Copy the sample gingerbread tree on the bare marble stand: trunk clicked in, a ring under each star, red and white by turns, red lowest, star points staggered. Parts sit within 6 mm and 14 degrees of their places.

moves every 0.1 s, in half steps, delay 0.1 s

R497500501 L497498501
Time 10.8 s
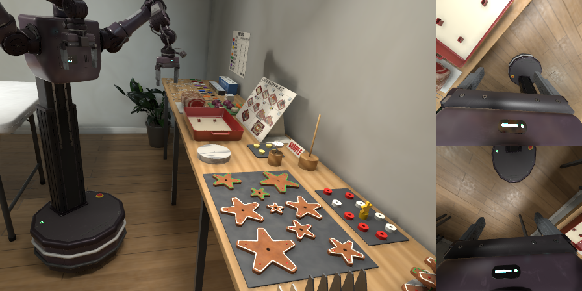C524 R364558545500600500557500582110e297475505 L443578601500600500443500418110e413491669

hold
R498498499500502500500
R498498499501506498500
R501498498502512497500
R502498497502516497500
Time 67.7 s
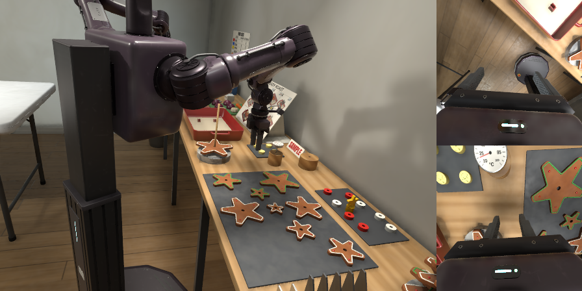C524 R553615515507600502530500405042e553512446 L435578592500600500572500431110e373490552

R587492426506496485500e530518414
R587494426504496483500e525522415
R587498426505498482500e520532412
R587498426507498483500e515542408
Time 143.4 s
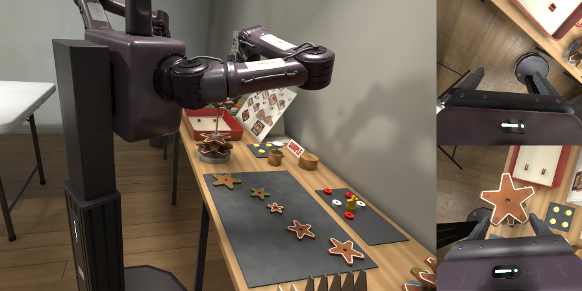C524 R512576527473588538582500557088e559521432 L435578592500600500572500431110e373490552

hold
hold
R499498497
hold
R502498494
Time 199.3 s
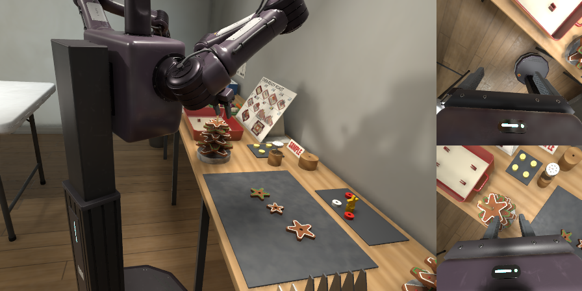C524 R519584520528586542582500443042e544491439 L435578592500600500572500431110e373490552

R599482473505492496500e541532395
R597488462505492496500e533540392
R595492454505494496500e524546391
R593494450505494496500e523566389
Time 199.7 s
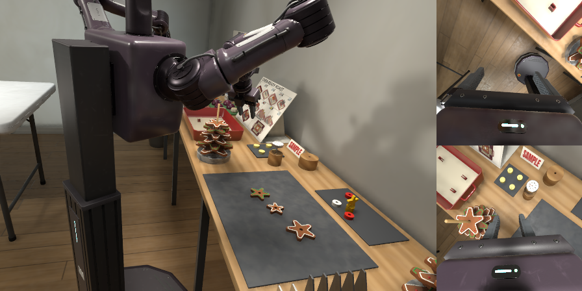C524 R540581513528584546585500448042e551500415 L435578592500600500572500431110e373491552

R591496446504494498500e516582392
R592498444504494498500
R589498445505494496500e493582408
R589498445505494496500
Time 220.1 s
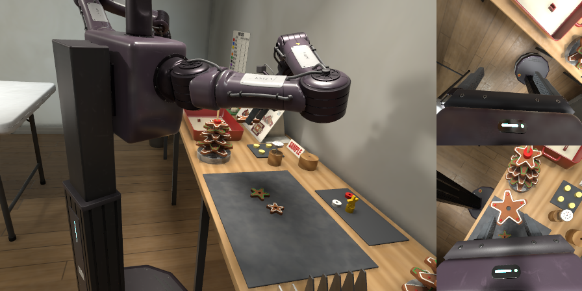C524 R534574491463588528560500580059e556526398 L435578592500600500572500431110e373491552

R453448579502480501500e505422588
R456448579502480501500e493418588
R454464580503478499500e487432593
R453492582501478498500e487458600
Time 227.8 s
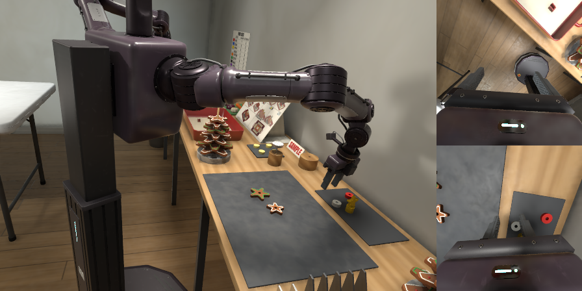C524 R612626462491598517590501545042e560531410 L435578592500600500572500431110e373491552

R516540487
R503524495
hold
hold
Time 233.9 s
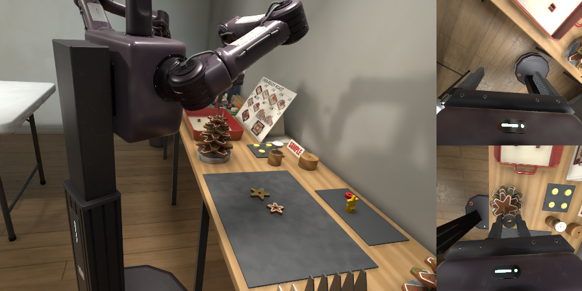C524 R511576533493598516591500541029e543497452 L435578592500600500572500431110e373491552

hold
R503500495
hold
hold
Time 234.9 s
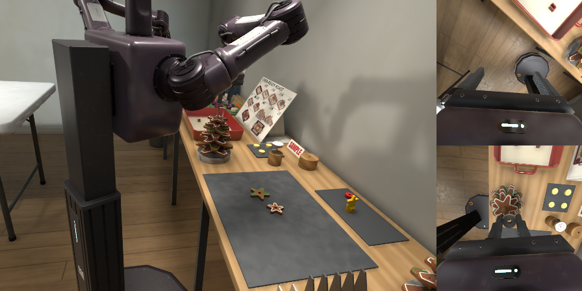C524 R511576533493598516591500541029e543497453 L435578592500600500572500431110e373491552

R473504511
R484506506
R493510500
R499512497
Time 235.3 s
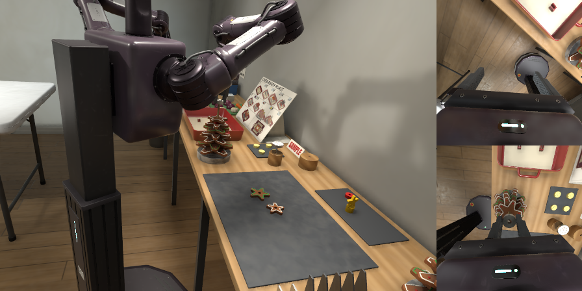C524 R506577536493599516591500541029e541498456 L435578592500600500572500431110e373491552

R502508497
R501502496
hold
hold
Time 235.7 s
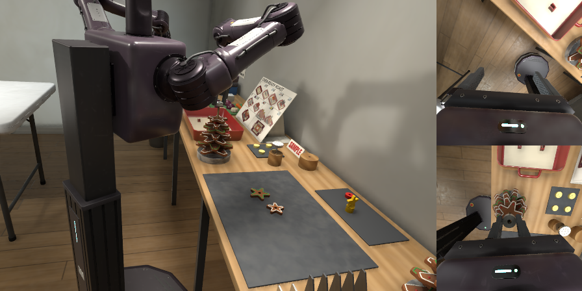C524 R507579536493598516591500541029e542498456 L435578592500600500572500431110e373491552

hold
hold
R499514497
R499532497
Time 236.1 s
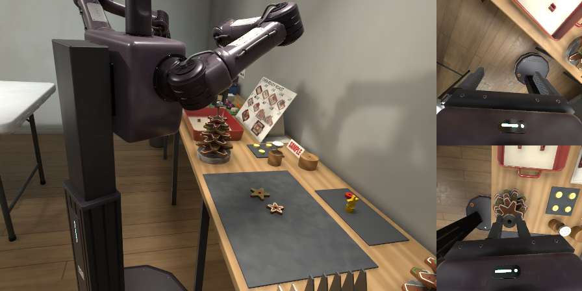C524 R507580536493598516591500541029e542499457 L435578592500600500572500431110e373491552

R499550497
R501558496
R501546496
R499528497503500499513
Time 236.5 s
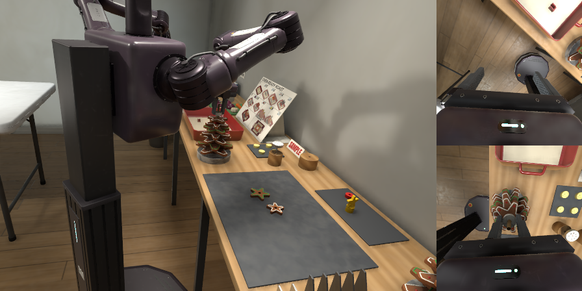C524 R507591536493598516591500541029e544504459 L435578592500600500572500431110e373491552

R499512497
R501502496500500500500
hold
R499500497
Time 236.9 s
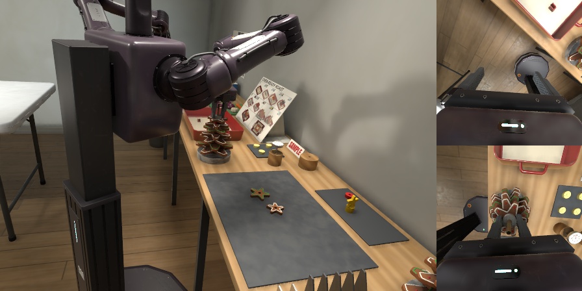C524 R507593536493598516591500541042e544505459 L435578592500600500572500431110e373491552

hold
hold
hold
R499476497
R499452497
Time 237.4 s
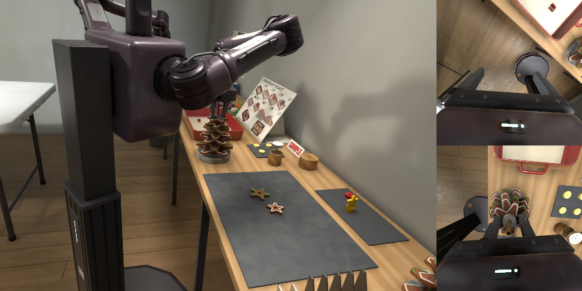C524 R507593536493598516591500541042e544504459 L435578592500600500572500431110e373491552

R501424496
R502414489500498500520e485458475
R520454463503494502500
R539506437507490505500
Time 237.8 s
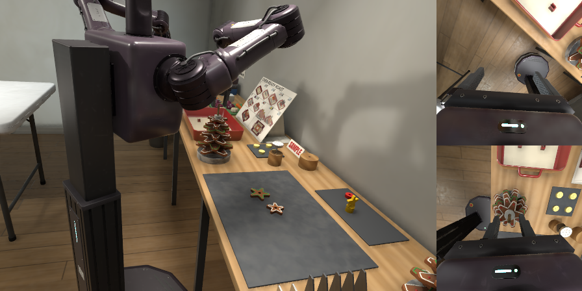C524 R507577535493598517590500543042e543498452 L435578592500600500572500431110e373491552

R550540423508490506500
R553550420508490506500
R548554419508488503500
R544554421508488503500e530540407
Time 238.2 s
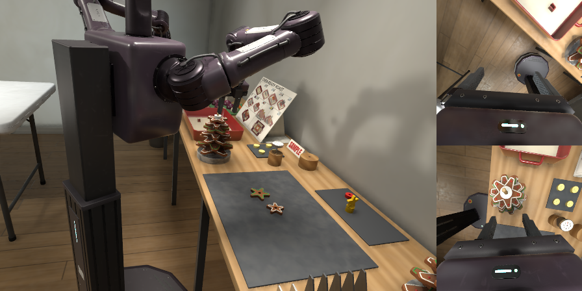C524 R518586518487597522587500550062e554506431 L435578592500600500572500431110e373491552

R543552423508488506500e522542401
R547552421508488506500
R550552420507490505500
R550554420507490505500
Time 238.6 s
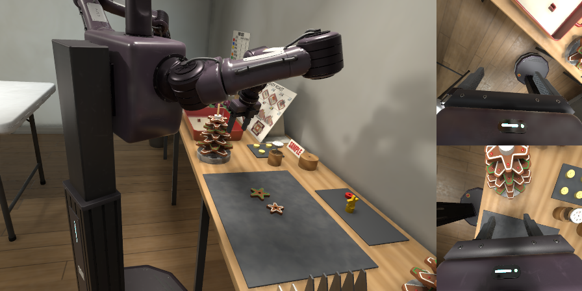C524 R528598501482595527582500557062e557517408 L435578592500600500572500431110e373491552

R549552422507488505500
R546552422505488506500
R546552422505488506500
R546552422507488505500
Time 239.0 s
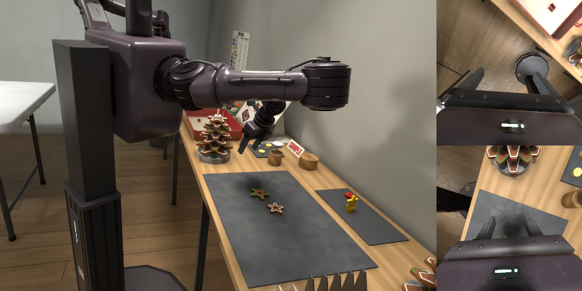C524 R538610484475592529577500564062e552529388 L435578592500600500572500431110e373491552

R547554421507488505500
R548554424505490506500
R543554430505490506500
R534554443505492503500
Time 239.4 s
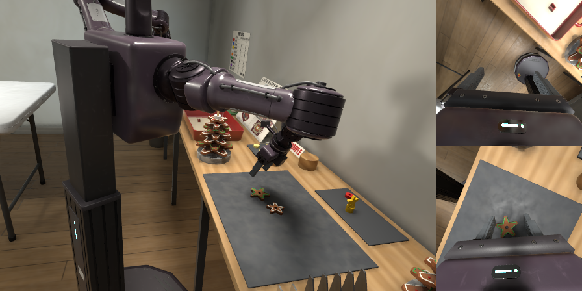C524 R548622467468589532571500570062e545537377 L435578592500600500572500431110e373491552

R520552463503494502500
R509542484
R501524496
hold
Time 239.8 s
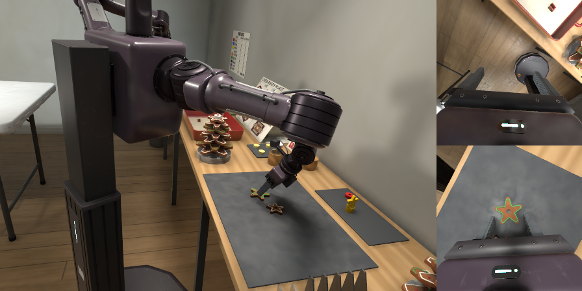C524 R552632460465588533568500573062e545538377 L435578592500600500572500431110e373491552

hold
hold
hold
hold
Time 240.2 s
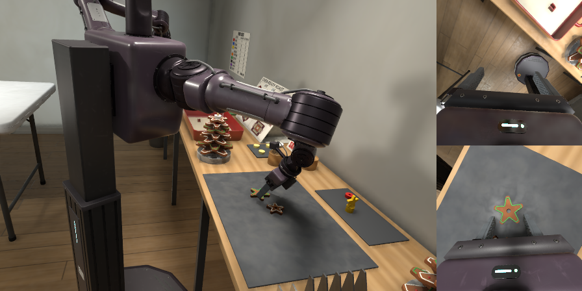C524 R552632460466588533568500573062e545538377 L435578592500600500572500431110e373491552

R497498501
R496498502
hold
R498498499
hold
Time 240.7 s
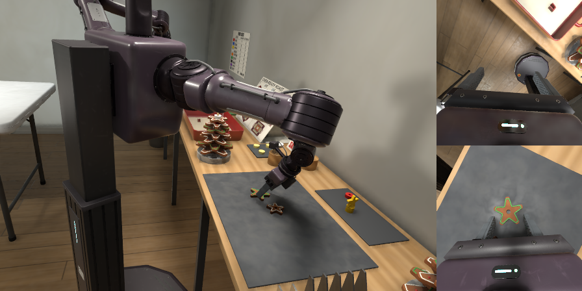C524 R552632460466588532568500573062e545538377 L435578592500600500572500431110e373491552

hold
R499504497
R501508496
R501510496
R499510497
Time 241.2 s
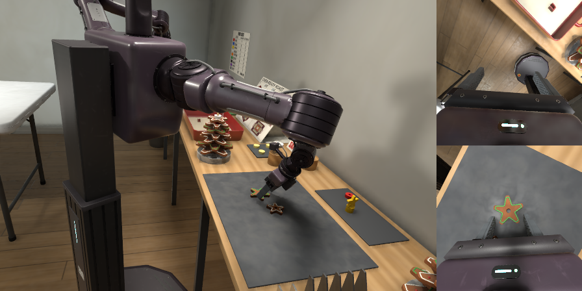C524 R552634460466588532568500573062e545538377 L435578592500600500572500431110e373491552

R498510499
R498508499
R498506499
hold
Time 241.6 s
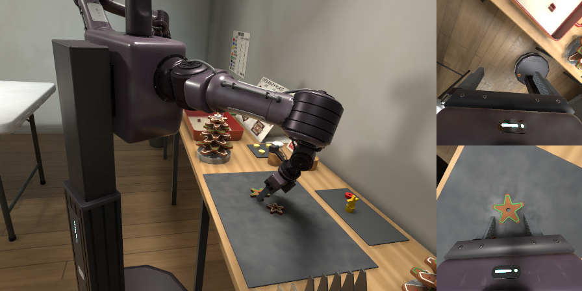C524 R552636460466588532568500573062e546538378 L435578592500600500572500431110e373491552

R498500499
hold
hold
R498498499500500500495
Re502506504
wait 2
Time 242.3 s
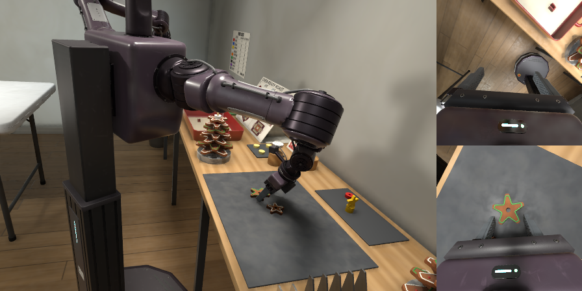C524 R552636460466588532568500573062e546539378 L435578592500600500572500431110e373491552

hold
R498500499500500500495
hold
R498498499500500500495
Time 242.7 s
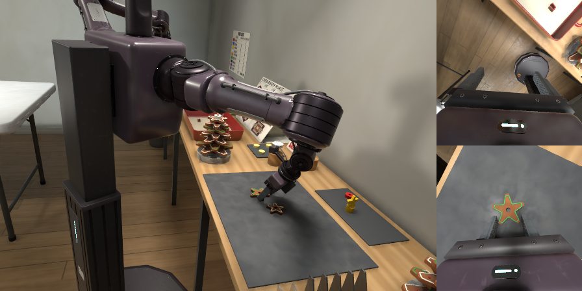C524 R552636460466588532568500573052e546539378 L435578592500600500572500431110e373491552

hold
R498498499500500500495
R498490499
R498468499500500500495
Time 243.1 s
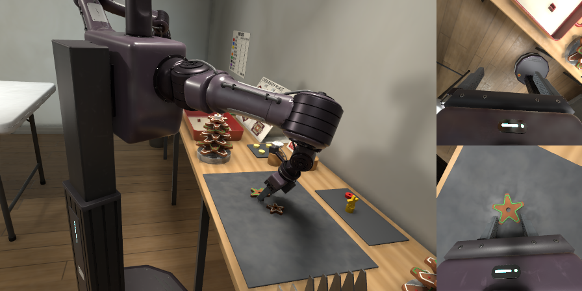C524 R552636460465588532568500573050e546539378 L435578592500600500572500431110e373491552

R494446505
R484426520500502500500
R474418538500504500500
R464418553500506500500
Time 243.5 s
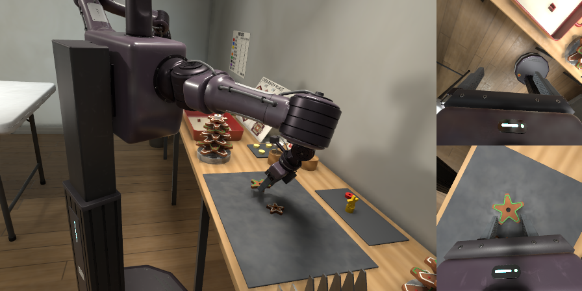C524 R550623463466588533569500572050e544538376 L435578591500600500572500431110e373491552

R457422563499506502500
R456422567500506500500
R456422564500506500500
R457422563502506501500
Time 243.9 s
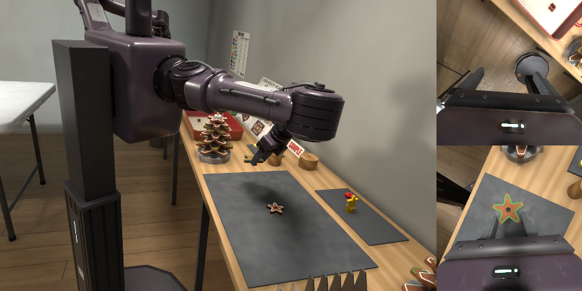C524 R542606477468589534573500569050e549534382 L435578592500600500572500431110e373491552

R457422563502506501500
R456422564
R457422565500506500500
R457424565500506500500
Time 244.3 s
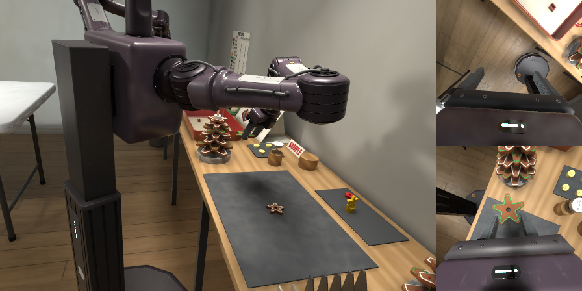C524 R533589492469588535575500566050e554526394 L435578592500600500572500431110e373491552

R457422565502506501500
R459422564502506501500
R456424564502506501500
R454430568502506501500
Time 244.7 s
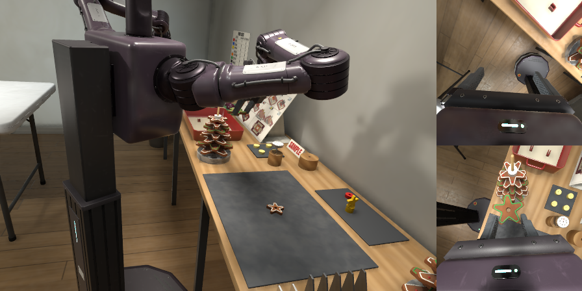C524 R524572507471588537579500562050e557517409 L435578592500600500572500431110e373491552

R455462569500508500500
R457516565500508500500e498482577
R460544562
R465536554503502499500
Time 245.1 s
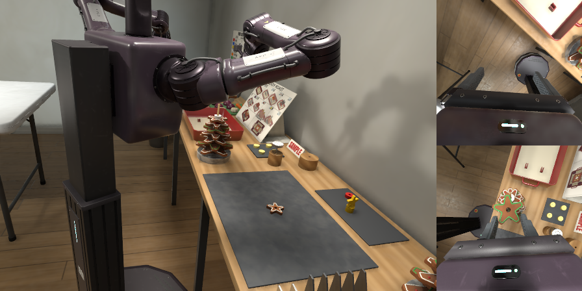C524 R515569522473589537582501558050e557512427 L435578592500600500572500431110e373491552

R473524540503502499500
R482522522
R492520509
hold
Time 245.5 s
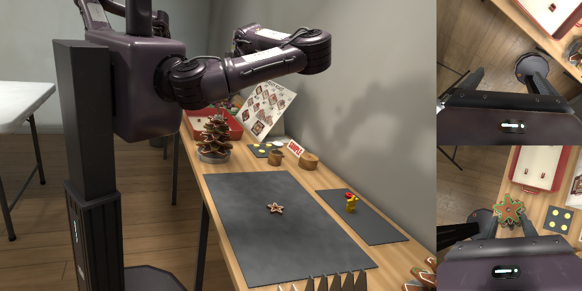C524 R509575531473588539582500557050e557513434 L435578592500600500572500431110e373491552

hold
hold
hold
hold
hold
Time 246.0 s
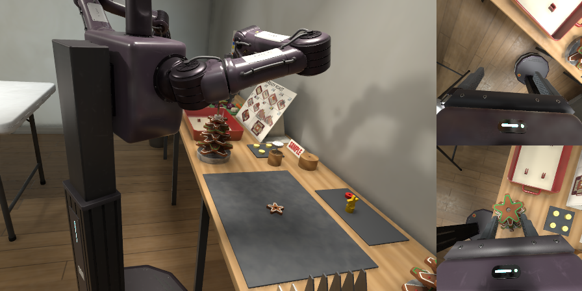C524 R509575531473588539582500557050e557513434 L435578592500600500572500431110e373491552

R500500493
hold
hold
hold
hold
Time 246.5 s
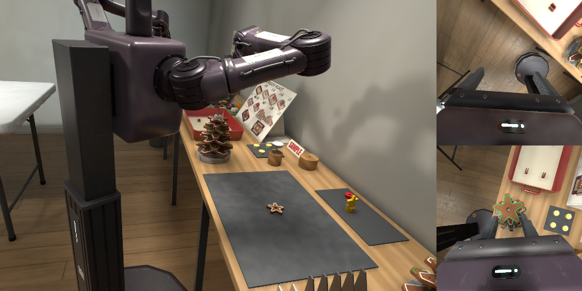C524 R510576531473588539582500557050e557513434 L435578592500600500572500431110e373491552

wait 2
R501500496
R501502498
R501506498
R499506497
hold
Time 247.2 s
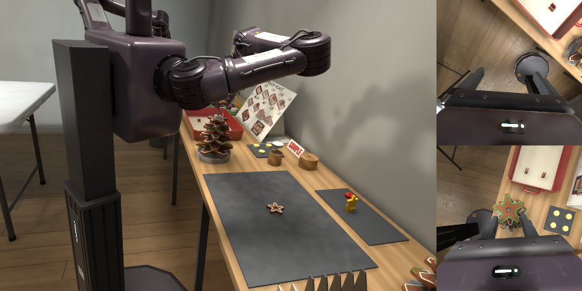C524 R510577531473588539582500557050e557514434 L435578592500600500572500431110e373491552

R501500496
hold
hold
hold
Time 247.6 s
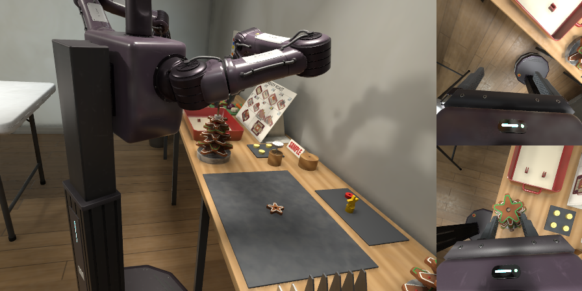C524 R510577531473588539582500557050e557514434 L435578592500600500572500431110e373491552

R501504498
R501512498
R499520497
R498528496
R499536497
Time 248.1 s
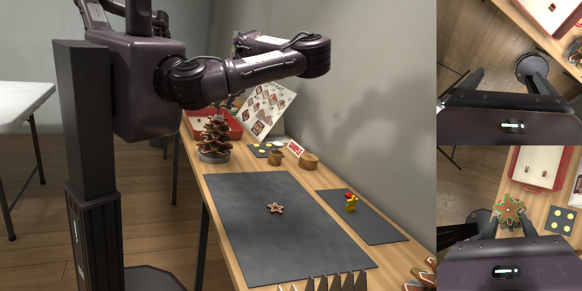C524 R510581531473588539582500557050e558516435 L435578592500600500572500431110e373491552

R501540496
R501534496
R499520497500500500513
R499508497
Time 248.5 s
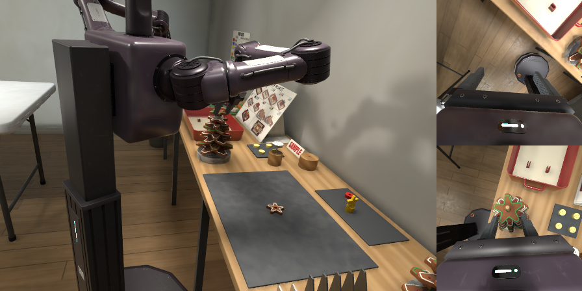C524 R510588531473588539582500557050e558519436 L435578592500600500572500431110e373491552

hold
hold
hold
hold
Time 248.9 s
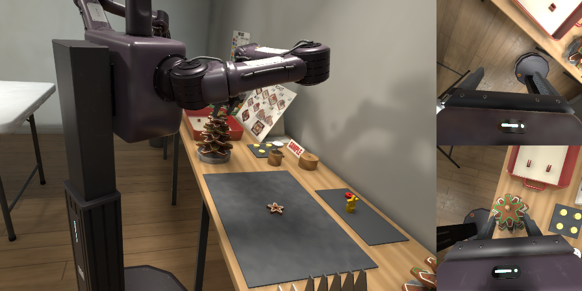C524 R510589531473588538582500557063e558520436 L435578592500600500572500431110e373491552

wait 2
R504480491
R514462480500502500479
R536458459500504500500
R558468440502506501500e504494420
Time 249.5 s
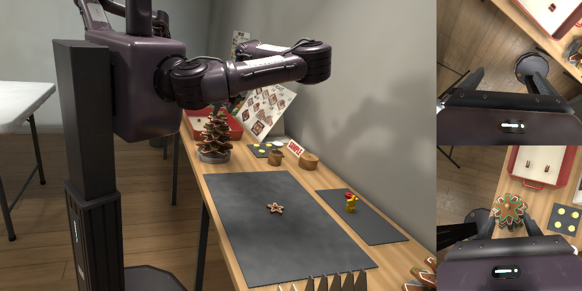C524 R512584528474588539583500556063e559518429 L435578592500600500572500431110e373491552

R581494442502514501500
R592522454500520500500
R597538462499522502500
R597540465500524500500
